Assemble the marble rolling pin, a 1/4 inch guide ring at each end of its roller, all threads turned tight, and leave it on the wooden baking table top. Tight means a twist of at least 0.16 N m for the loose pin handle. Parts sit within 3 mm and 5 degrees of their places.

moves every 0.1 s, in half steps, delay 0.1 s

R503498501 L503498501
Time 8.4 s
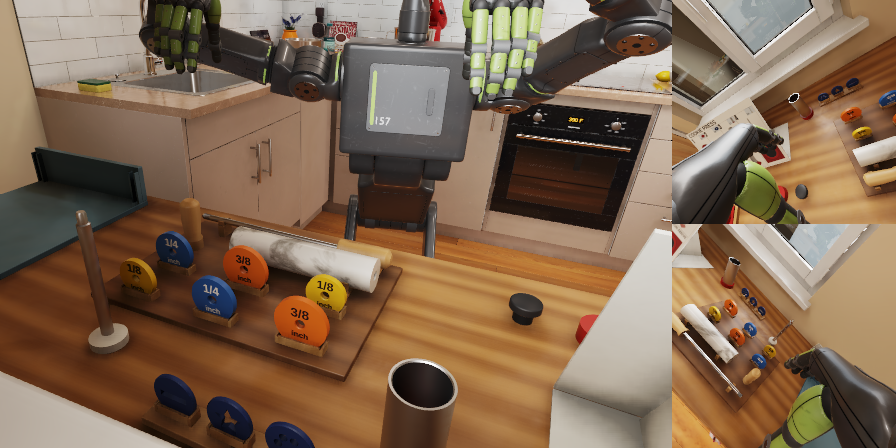C526 R446519441499600500487500401096t515488623i521606624m504606625r487607622l472604602e409514513 L541516394500600501513499599096t515512623i521394624m504394625r487393622l472396602e613497437

B501500494
B503501480
B506502462
B508502448
B509502440
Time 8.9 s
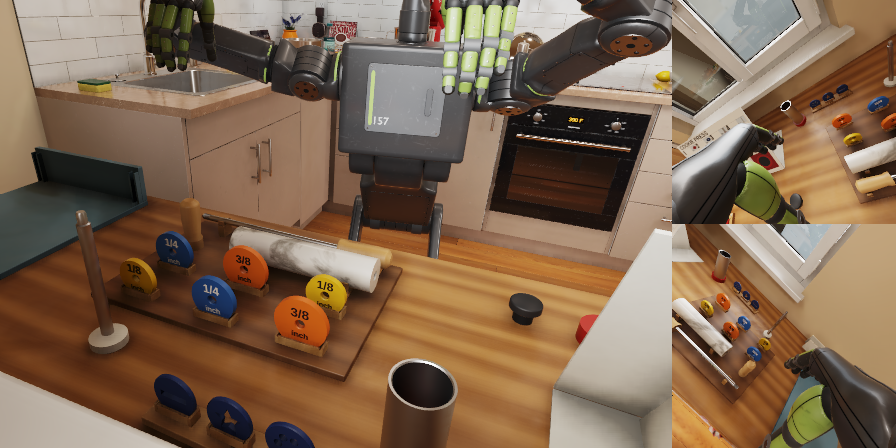C526 R441519447499600500479500402096t515488623i521606624m504606625r487607622l472604602e409514519 L532516393500600501520499598096t515512623i521394624m504394625r487393622l472396602e609497432

B509502441
B508502450
B505501466
B502501485
L506496504
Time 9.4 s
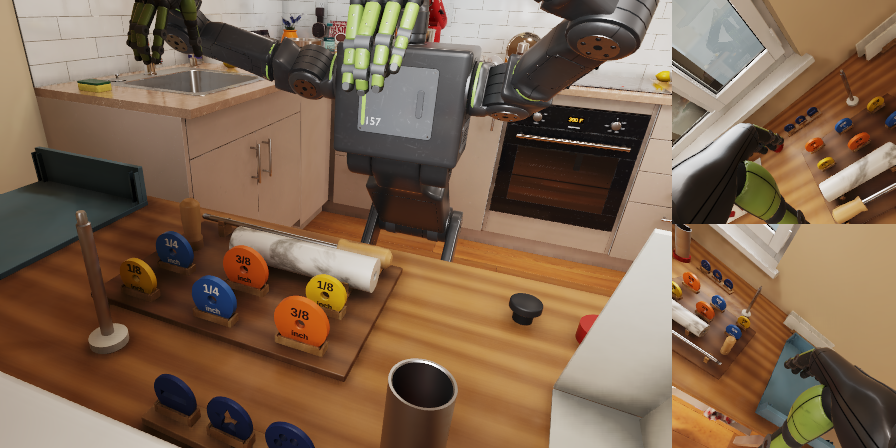C526 R429519462500600500462500407096t515488623i521606624m504606625r487607622l472604602e411514541 L509516392501600501537499593096t515512623i521394624m504394625r487393622l472396602e590497417

hold
hold
hold
hold
hold
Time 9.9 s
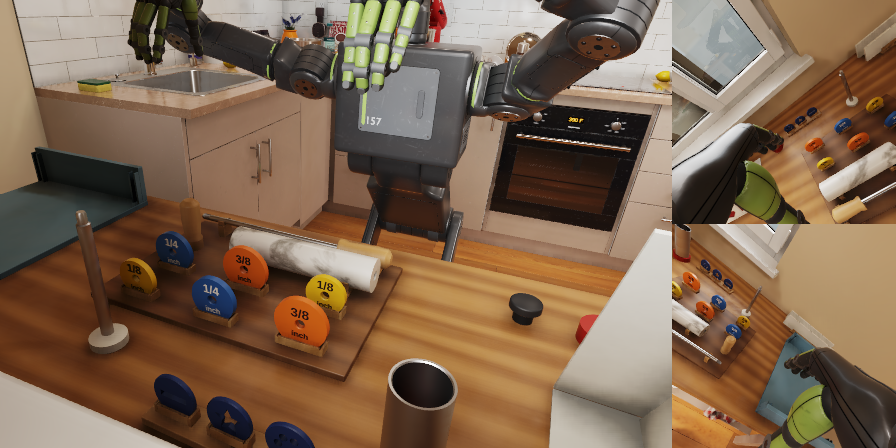C526 R429519462499600500463500407096t515488623i521606624m504606625r487607622l472604602e411514541 L509516392500600501537499593096t515512623i521394624m504394625r487393622l472396602e590497416

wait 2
Li499500500m500505500r500501500
Li497500500m500529496r500518501l500505503
Li496500500m501553477r501548490l503533506
Li496500500m502551460r502561461l507560489
Li497500500m502528457r502541450l507555459
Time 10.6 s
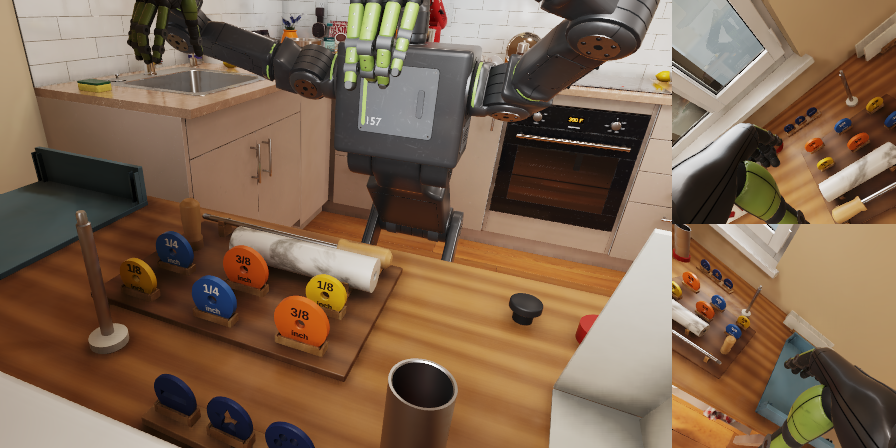C526 R429519462499600500463500407096t515488623i521606624m504606625r487607622l472604602e411514541 L509516392500600501537499593080t515512623i518395624m505439610r488432616l474420609e590497416

Lm501509473r501515460l502526455
Lm500501490l501504474
Lm500501497l500499491
Lr501500498l501500496
Ri499500500m500495500r500499500
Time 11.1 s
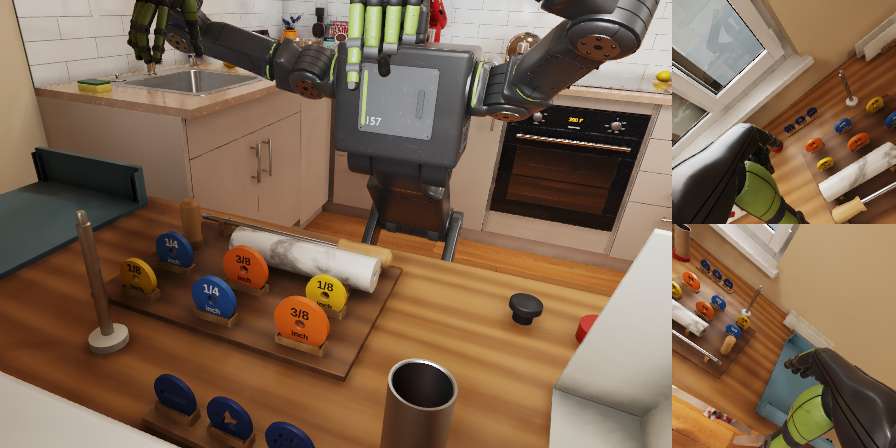C526 R429519462499600500463500407096t515488623i521606624m504606625r487607622l472604602e411514541 L509516392500600501537499593071t515512623i515396624m506456575r490460567l478461562e590497416

Ri497500500m500471496r500482501l500495503 Lr500500499
Ri496500500m501447477r501452490l503467506
Ri495500500m502449460r502439461l507440489
Rm502471457r502459450l507445459
Rm501491473r501485464l502474455
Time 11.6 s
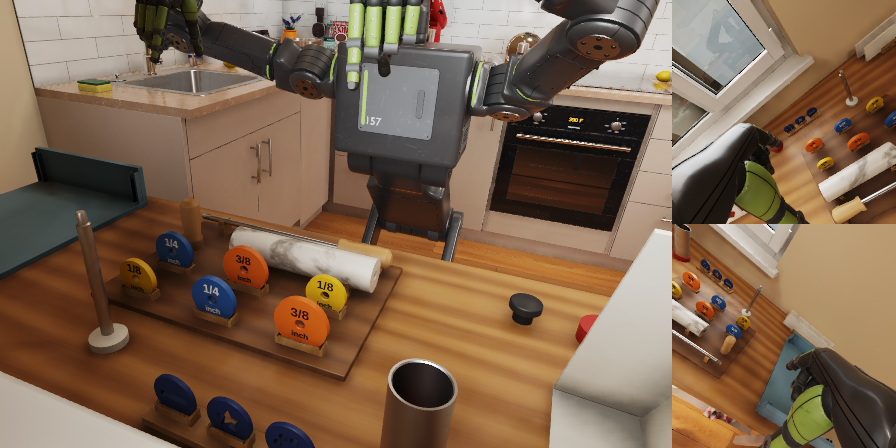C526 R429519462499600500463500407073t515488623i516605624m505548593r489545595l477552600e411514541 L509516392500600501537499593071t515512623i515396624m506457574r490460566l479461560e590497416

Rm500499490r501498482l501496472
Rm500500497l500501491
Rr500501496l501500496
Rt500503501i500494501r500501498 Lt500497501i500503501
R505502492499496503500t500512502i500490502 L502510506499500503500t500488501i500512501
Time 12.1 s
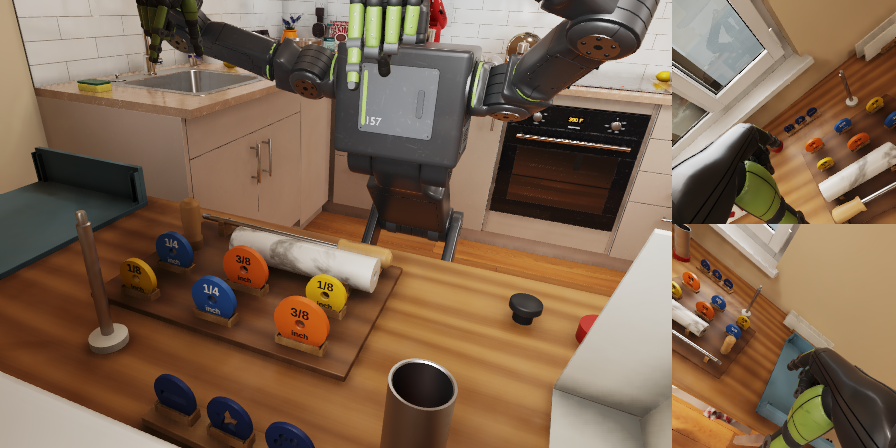C526 R429519462499600500463500407072t515488623i515605624m506544575r490540567l479539560e411514541 L509516392500600501537499593071t515512623i515396624m506457574r490460566l479461560e590497416

R507508480499488503500t500511501i500491501 L504526511498500507500i500512501
R512514465498480505500t500502501i500494501 L506546517499502513500t500488500i500511500
R516520451496472506500t500509502i501484501m500500498r500500498l500501499 L507562523498502518500t500488500i500510500
R518524442497468508500t500501500i500498500m500499500r500499500l500501500 L506578528497502520500t500487500i500511500
R519526437495466508500t500513500i500490500m500500499r500500499l500500499 L507586529496502523500t500487500i500510500
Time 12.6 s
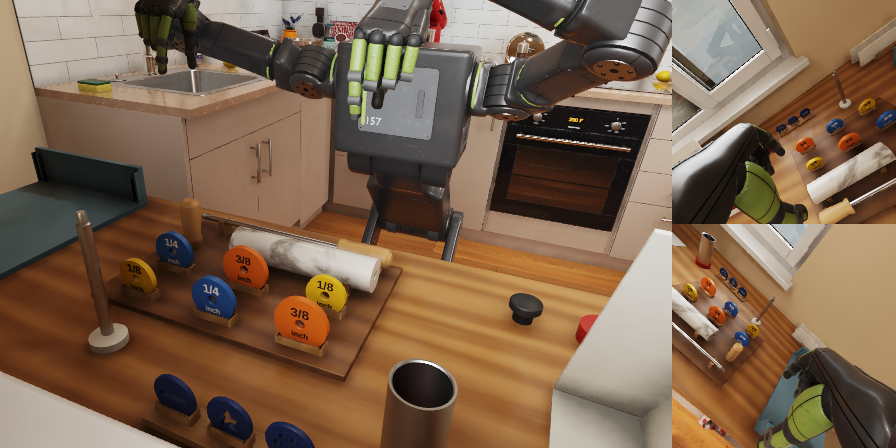C526 R431523453496600498479497402049t515501626i515586626m506544573r490540565l479539559e411514538 L510528396490599499538505592042t515493624i515415626m506457574r490460566l479461560e596504414

R520526435495464508500t500494498i500507499m500500501r500500501l500500501 L508590531497502525500t500489500i500511500e550560490
R519526437495464508500t500497498 L506592532497502525500t500492500i500505500e545558494
R519528437495464508500l500500501 L506592528496502523500t500498500i500504500e537560497
R519528437495464508500 L506592521497502520500t500498500e533564498
R518528435495464508500 L505586513498502518500t500498500i500506499
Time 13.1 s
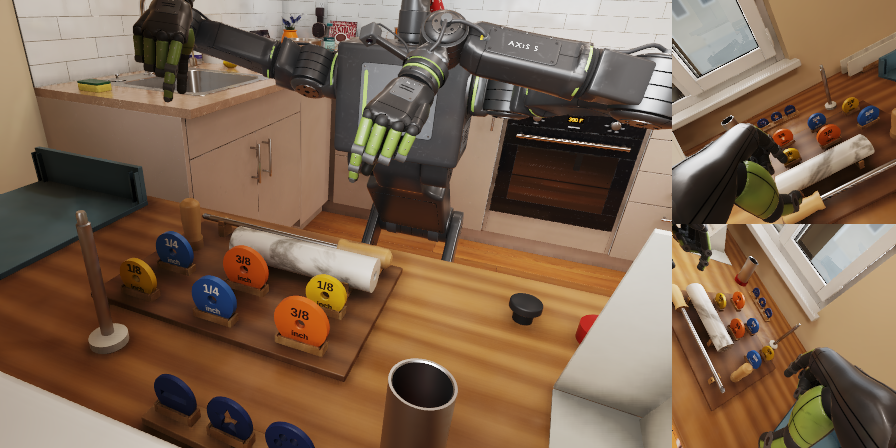C526 R436531434489599492513494401053t515500624i515593625m506544574r490540566l479539560e410513529 L510552404469595496537516591024t515480624i515426626m506457574r490460566l479461560e609520411

R518526435495464508500 L504574505499502513500t500499500i500501500
R518526435495464508500 L503556501499502509500t500499500
R517526438493464509500e507498450 L503536501500500504500
R517526438493464509500 L503518501499500503500
R516528436493464509500
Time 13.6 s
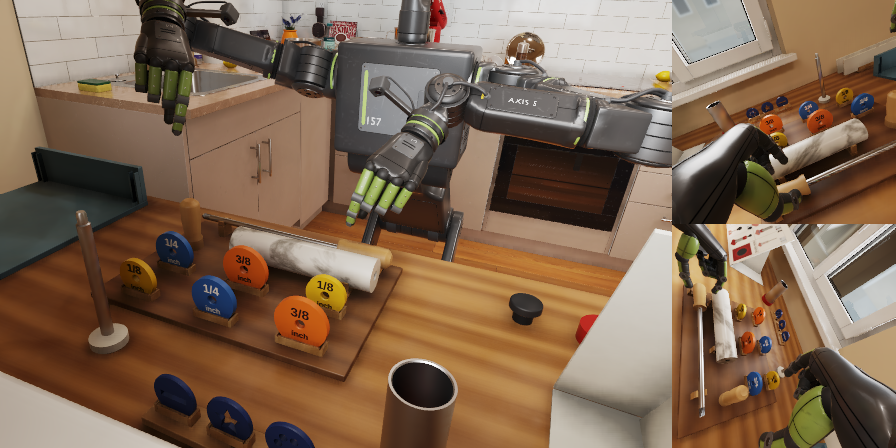C526 R440539416485597484546493412053t515500624i515593625m506544574r490540566l478539560e411513516 L510568405460591495536520591021t515479624i516428626m506457574r490460566l479461560e614533411

R516528436495464508500
R514528437495464510500
R514530446495464510500
R513534455495464508500
R508536469495464508500
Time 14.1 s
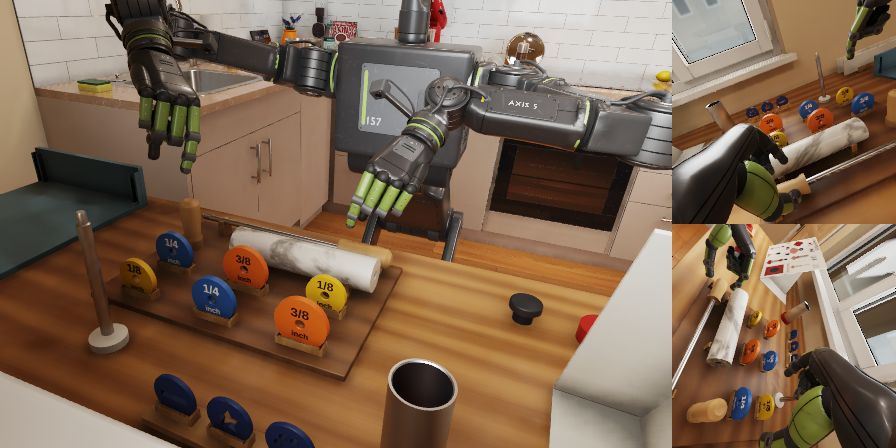C526 R444548399484595475574495432053t515500624i515593625m506544574r490540566l478539560e415516499 L510569405460591495536521591021t515479624i516428626m506457574r490460566l479461560e614534411

R504540483493464509500
R502542495495466508500e503520486
R500540500495470508500e502518489
R501530502497476508500
R501520504498484505500
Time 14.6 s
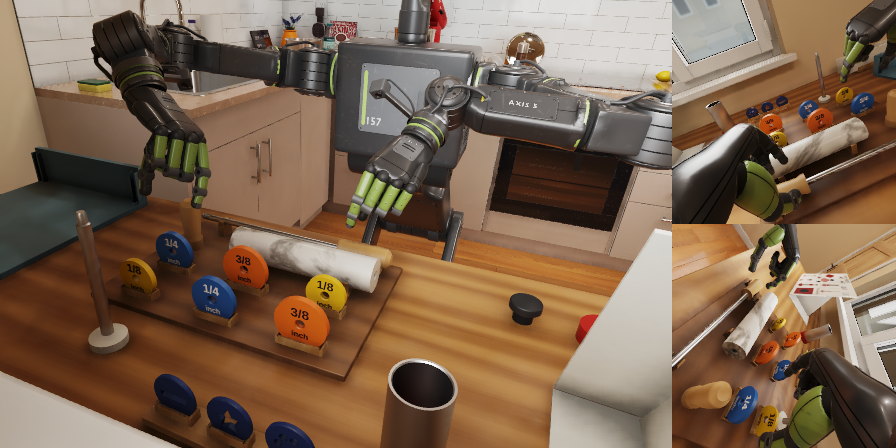C526 R444559395486593466591499458053t515500624i515593625m506544574r490540566l478539560e416522493 L510569405460591495536521591021t515479624i516428626m506457574r490460566l479461560e614534411

R503508503
R503502501500498500500
hold
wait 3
R501496504
R504494505 L501496504
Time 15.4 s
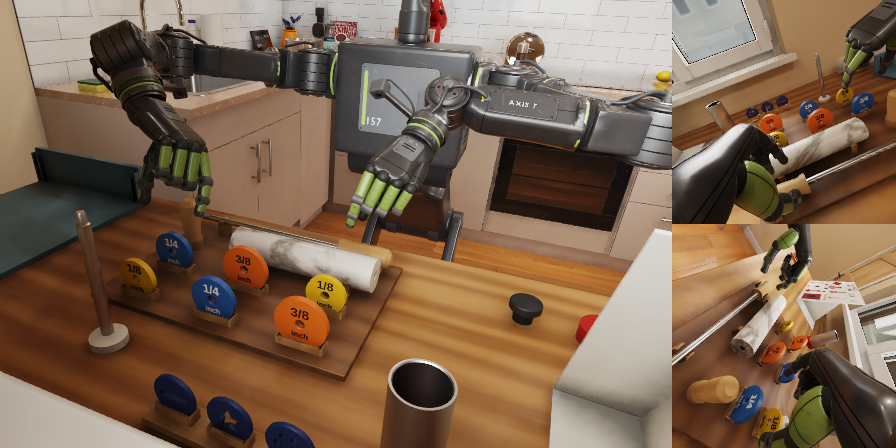C526 R445561395486593465593500463053t515500624i515593625m506544574r490540566l478539560e416524492 L510569405460591495536521591021t515479624i516428626m506457574r490460566l479461560e614534411

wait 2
L503498501
hold
R500502500 L501504502
R498516501 L498514501501500502500
R497530499501500502500 L495524498
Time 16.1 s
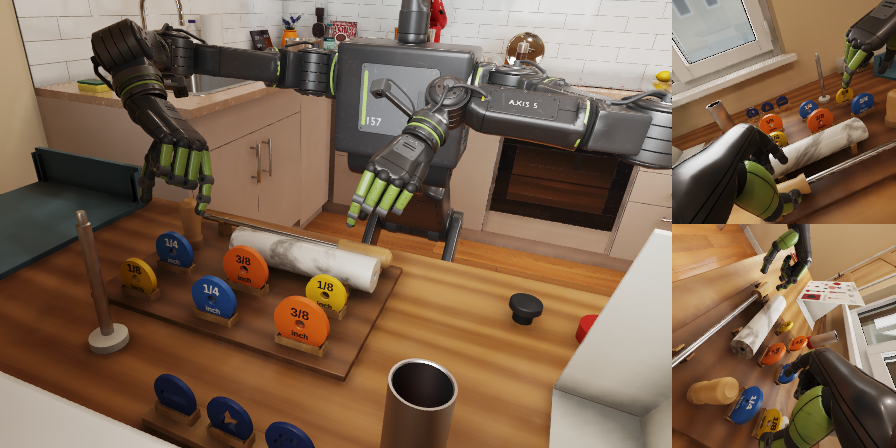C526 R445561395486593465593500463053t515500624i515593625m506544574r490540566l478539560e416524492 L510569405460591495536521591021t515479624i516428626m506457574r490460566l479461560e614534411

R497542497 L494532496
R497542497 L495536498501500502500
R497538499 L495532498e496514500
R498530501 L497526499
R501528502 L499522498
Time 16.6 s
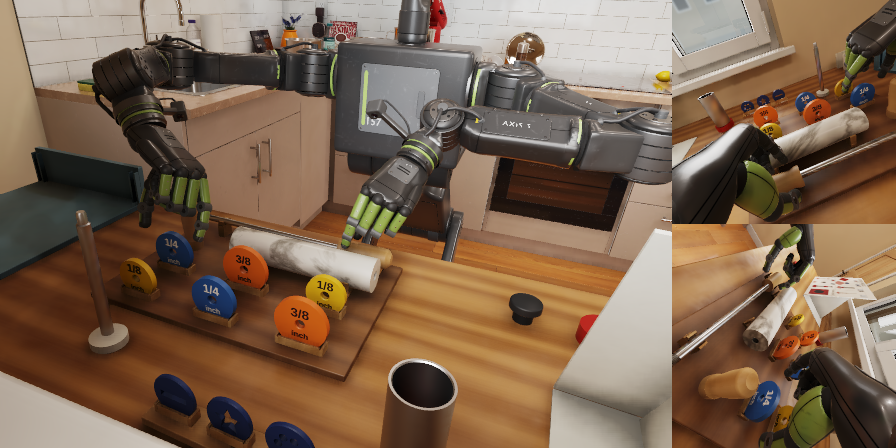C526 R443571394486593466593501463053t515500624i515593625m506544574r490540566l478539560e416529492 L508577404458591496536520591021t515479624i516428626m506457574r490460566l479461560e613539411

R501526502 L500524496
R503524501 L499522496
R503518501 L499516498
hold
hold
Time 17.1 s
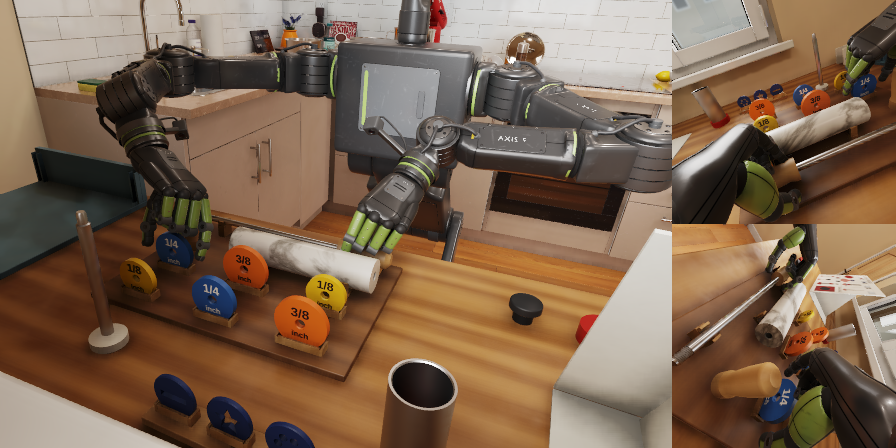C526 R444578394486593466593501463053t515500624i515593625m506544574r490540566l478539560e416533492 L508583403458591496536521591021t515479624i516428626m506457574r490460566l479461560e613542411

Rt500506500i500496500 Lt500496500i499505500
Rt500507500i500494500 Lt499495500i499506500
Rt500507500i500494500 Lt500495500i500507500
Rt500506500i500494500 Lt500495500i501507500
Rt500506500i500494500 Lt500495500i501507500
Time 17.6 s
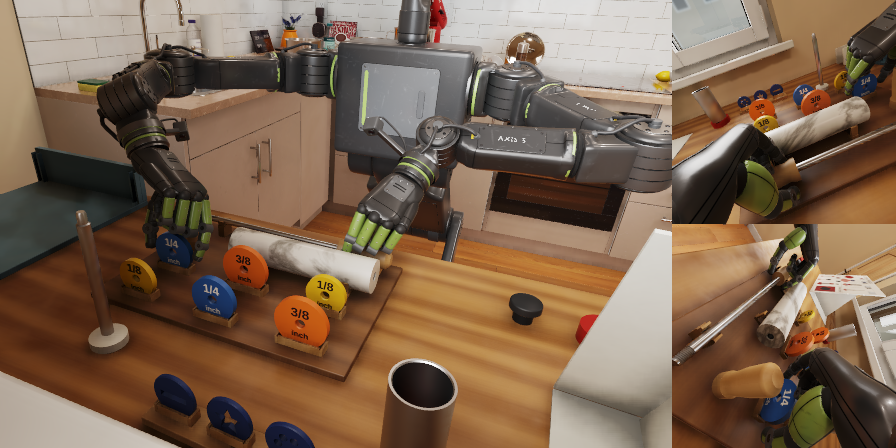C526 R444579395486593465593501463044t515507624i515587625m506544574r490540566l478539560e416533492 L508583403458591495536521591014t515474624i515434626m506457574r490460565l479461560e613542411

Rt500505500i500494500 Lt500495500i500502499
Rt500504500i499500500 Lt500496500
Rt500503500i500496500 Lt500500499i500504499
Rt500508500i500490500m500500498r500500498l500500498 Lt500495498i501510498l500500499
Rt500513499i501484499m500500497r500500497l501500497 Lt501490497i502515496m500500497r500499498l500500498
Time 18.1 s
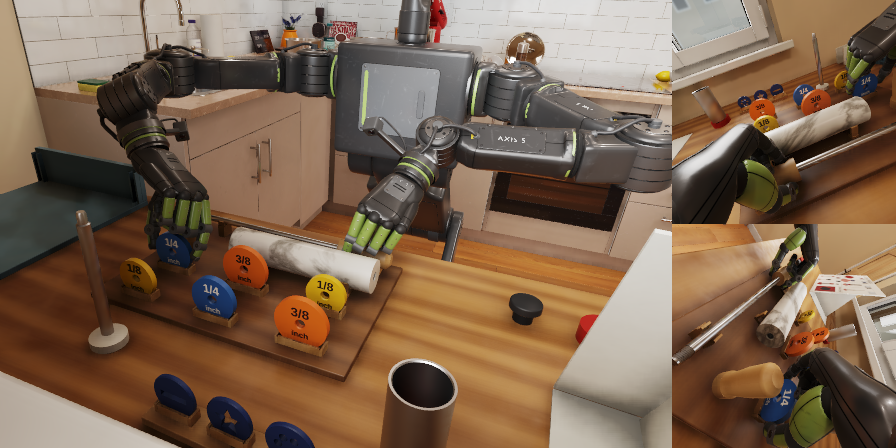C526 R444579395486593466593501463037t515511624i515584625m506543574r490540566l478539560e416533492 L508583403459591495536521591008t515469625i515436626m506457574r490460565l479461560e613542411

Rt501514499m500500497r500500497 Lt501486496i503518494r500500497l501500497
Rt501516498i501485498m500500497r500500497l501501497 Lt501486496m500500497r500500497
Ri502485498m500500497r500500497 Li502515495m500500497r500500497l501499497
Rm500500497r500500497l500500498 Lm500500497
Rt501515499m500500497r500500497l500500498 Lt501485496i502513496m500500497r500499497l500500498
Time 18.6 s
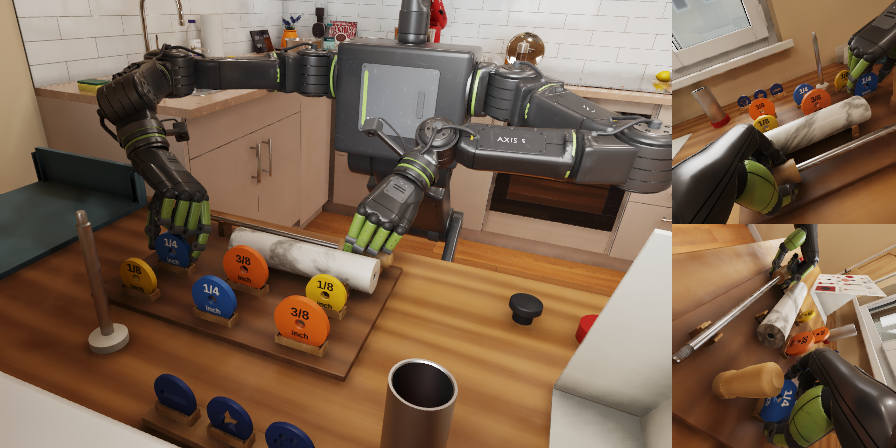C526 R443579395486593466593501463035t515512624i515582625m506544569r490540562l479540555e416533492 L508583403459591495536521591006t515469624i516440625m506457570r490460561l479461556e613542411

Lt502485496m500500497r500499497l500500498
R501484502m500500497r500501497l500501498e501488497
R501466502e502480495 Lm500500497r500499498l500499498
R504448499498502501500e503474497
R507440497498506501500t502516498m500501498r499501499l500501499
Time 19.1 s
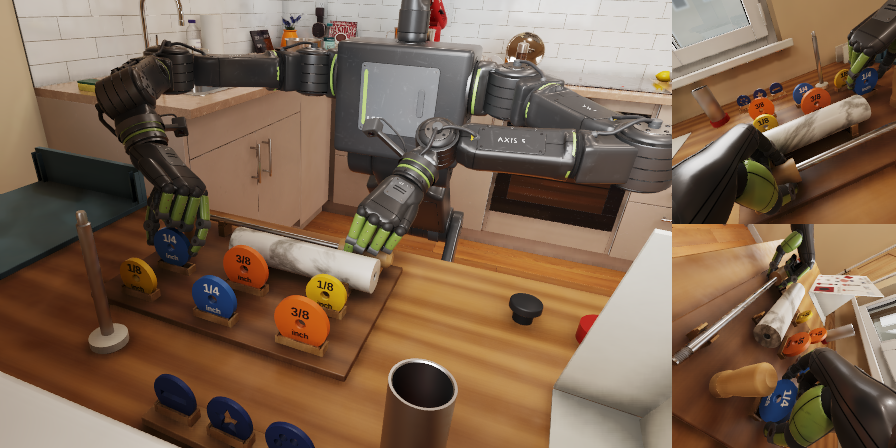C526 R443576394486593466593501463036t514512624i516582625m506544565r490541557l479541552e416530492 L508584403459591496536521591005t515468624i516441625m506456565r490458557l479460553e613542411

R512444493497516499500 L501486502m500499498r500499499l500499499
R518458487495526498500 L501470502
R523468483492532497500t501515498r500502499 L504458500500498500500
R525468482490536495500 L510456498t501488496i502510496m500499500
R525470482490536497500 L526456490i502511496
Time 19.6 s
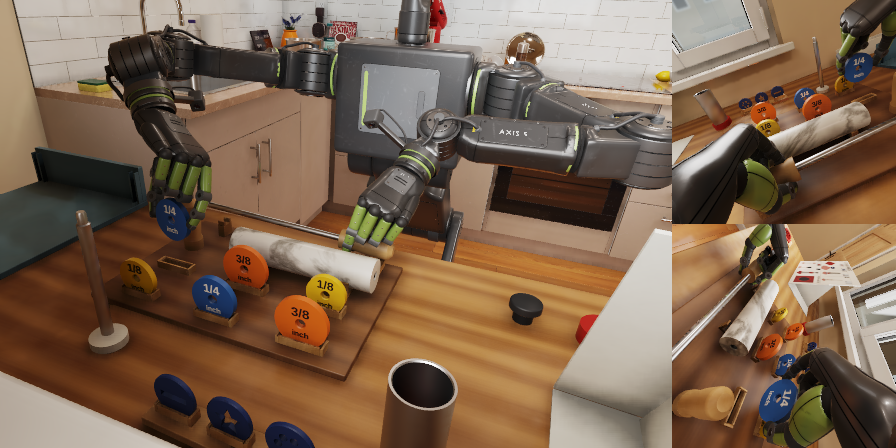C526 R446564391481592465585498447036t515512624i516582625m506545563r490542556l478542551e416524492 L508579403459591496536520591004t515467624i516441625m507455563r490457556l478459551e613540411

R524470480492536497500 L544458481t502487496i502512496e549472518
R526470479492536497500 L563458470e568472528
R524468480490538495500 L578456462e581476540
R525470482492538495500 L586458461e585480549
R525468482492538497500 L586454461
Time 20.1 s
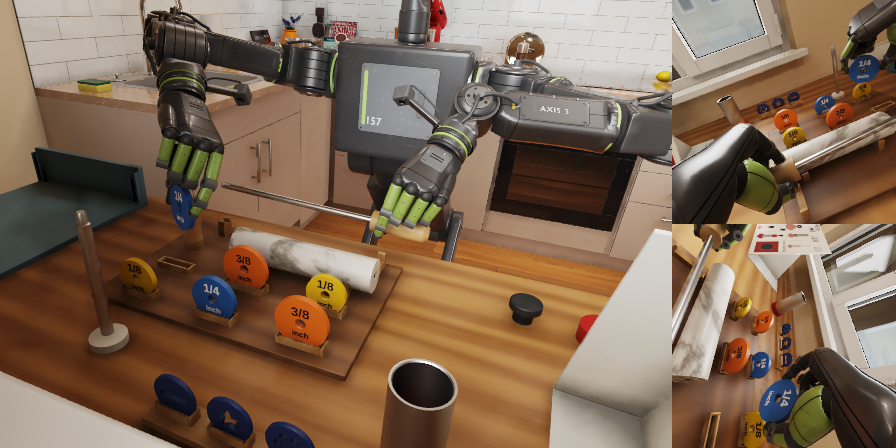C526 R452556386471589465562490422036t515512624i516582625m506545563r490543556l478542551e419515490 L521569396459591496535520591004t515467624i516442625m507455563r490457556l478459551e627534417

R523472481492538497500 L585456459
R522470479490536497500e532468471 L582456458
R520472480492536497500 L575456450
R521470481492538497500 L567456440
R523476481490538495500 L540464425497500499500
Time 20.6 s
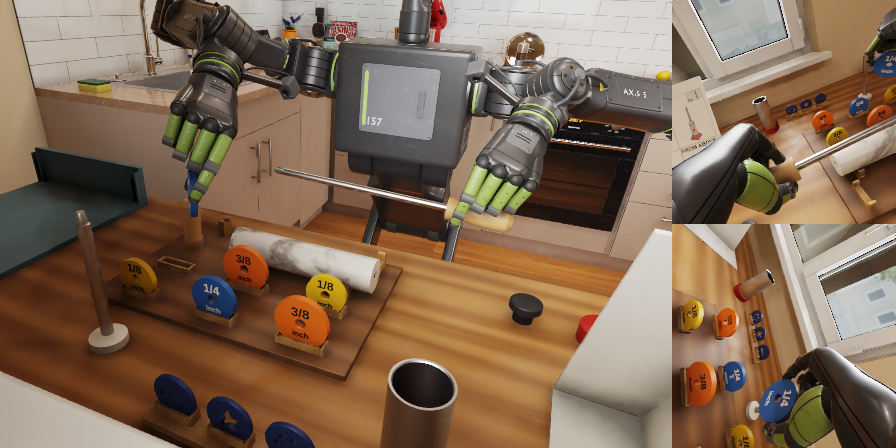C526 R458548380463588470532481407036t515512624i516582625m506545563r490543556l478542551e427507483 L543557384459591496535520591004t516467624i516442625m507455563r490457556l478459551e645530431

R525482482490538495500 L512472412495498498500
R524492484492538497500 L484480408495498498500
R527498486492536497500 L467484408493500498500e446486454
R529504487490536497500 L464488415
R531508490490536497500 L467488425494498500500
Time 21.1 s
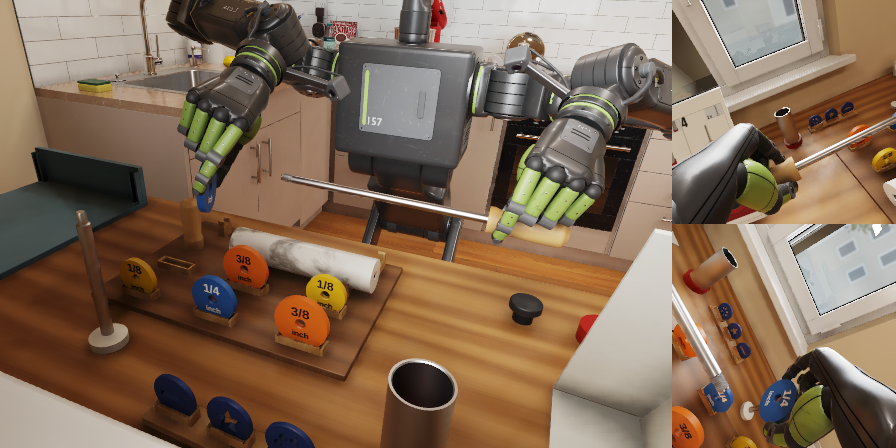C526 R465544375457587476498473404036t515512624i516582625m506545563r490543556l478542551e439504472 L545551360460591493536523591004t516467624i516442625m507455563r490457556l478459551e638529425

R531508492493534498500 L475494445496498500500
R527506492493532498500e559502463 L482494464
R519504495495524498500e548500473 L489494483
R512502498497516499500
R504500500497508499500
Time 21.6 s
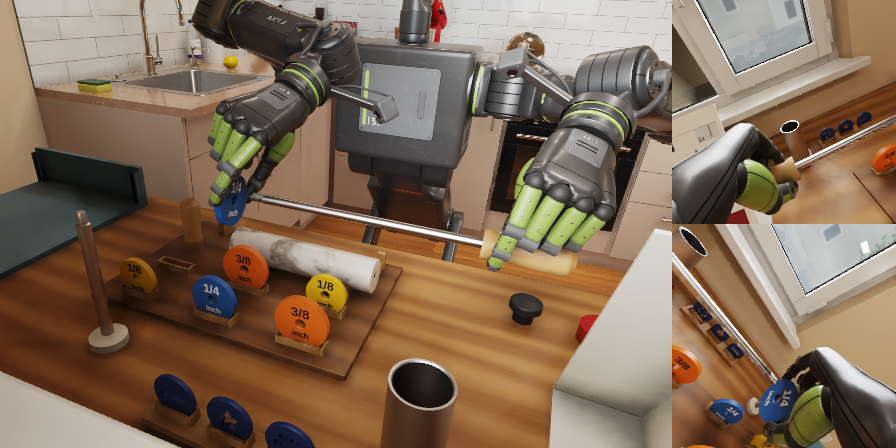C526 R472547372453586483470466411036t515512624i516582625m506545563r490543556l478542551e453504462 L540550345461591490535525590004t516467624i516442625m507455563r490457556l478459551e628528418

hold
R499498503
R499498503500500500500
hold
L499496503
hold
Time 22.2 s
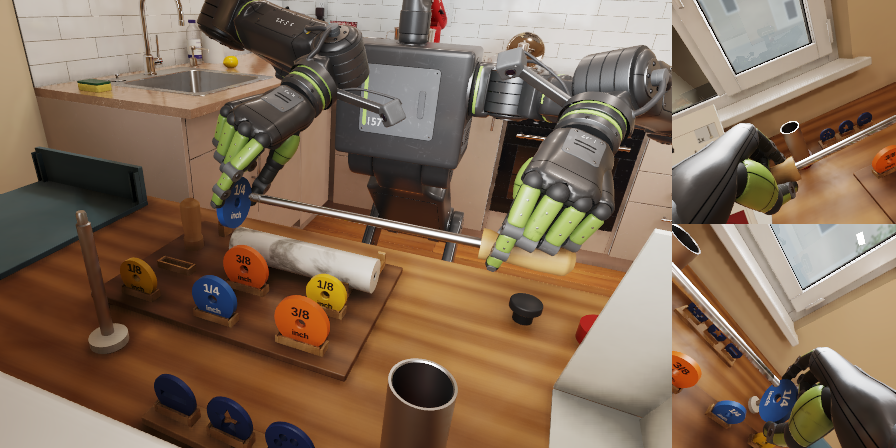C526 R473547371452587484466465413036t515512624i516582625m506545563r490543556l478542551e455504461 L540550345461591490535525590004t516467624i516442625m507455563r490457556l478459551e628528418

R497498503 L495494504
hold
hold
hold
R504490500
R511482496500498500500
